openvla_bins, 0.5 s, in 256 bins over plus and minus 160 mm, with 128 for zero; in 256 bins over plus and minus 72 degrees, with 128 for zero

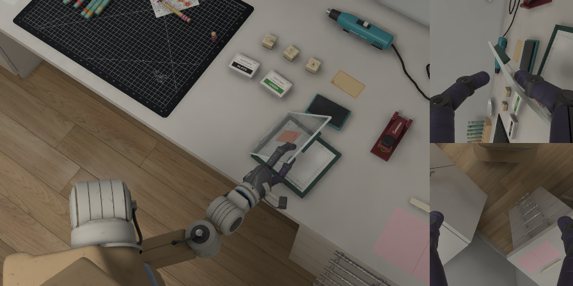R 118 398 953, 5 40 92, -17 -90 40, 126, tips 0 -74 146, 0 74 147. L 183 28 1333, 69 -57 46, 7 67 74, 27, tips 0 23 146, 0 -21 146. Camera 1402, -5 -40 -92

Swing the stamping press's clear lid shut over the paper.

128 128 128 128 128 128 255 128 128 128 128 128 128 146 151 144 119 123 146 89 128 133 128 128 125 128
